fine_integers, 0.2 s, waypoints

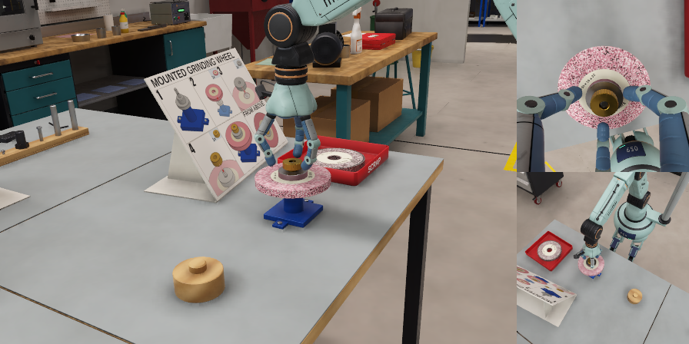R 489 -53 124, 2 0 -100, -81 -59 -2, 61, tips 0 -39 146, 33 19 146, -33 20 146. Base. Camera 94 827 476, 44 -82 -37, -89 -45 -5
48947,-5317,12378,-27901,14236,-347,6074,0,-3874,14617,3323,1889,14632,-3277,1953,14640,0,0,0

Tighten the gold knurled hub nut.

48763,-5326,14425,-27401,13961,-2348,7982,0,-4776,14609,4181,2408,14626,-4114,2434,14635,0,22,0
